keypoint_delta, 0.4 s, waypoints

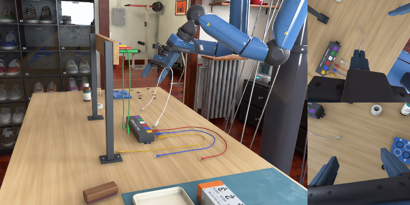R -3 276 1334, -50 75 -44, -74 -11 66, 94. L 68 171 1125, -42 88 24, 78 21 60, 1. Base. Camera 407, 1 29 96, 100 -3 0

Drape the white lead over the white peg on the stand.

R500500500 L436429498487498484494497491 B500500500
